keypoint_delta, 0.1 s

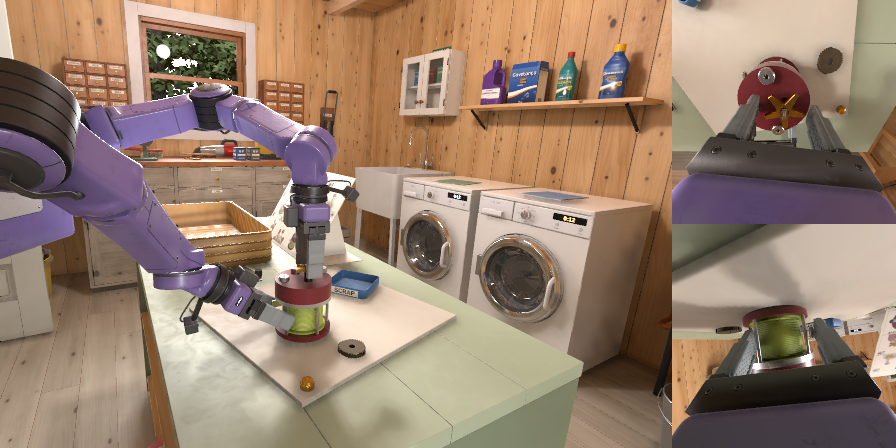R -102 342 681, 70 56 44, -53 0 85, 80. L -42 244 682, 0 100 0, 34 0 -94, 67. Base. Camera 394, 1 23 97, 100 -4 0

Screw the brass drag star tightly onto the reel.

R500500500495500508506500492 L500500499544500536455500465 B500500500
